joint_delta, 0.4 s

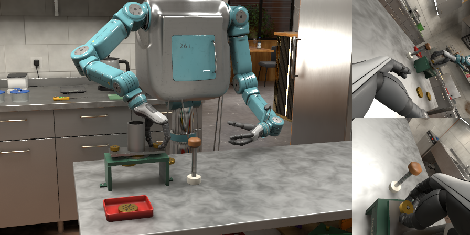R joints 37 51 -47 82 79 -49 -32, 493 -306 132, 0 0 -100, 72 69 0, 25, tips 16 27 124, 21 68 126, 4 66 125. L joints 3 8 -4 63 101 -77 -6, 326 70 97, -37 -92 13, -87 39 31, 96, tips 15 12 123, 21 -106 124, 4 -106 125. Torso joints 514. Base. Camera 1804 -780 556, -90 37 -23, 38 92 1

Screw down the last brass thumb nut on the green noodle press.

R498502500507490505519492t500507498i500492498m501495499 L499500500501500500500500 B500500500
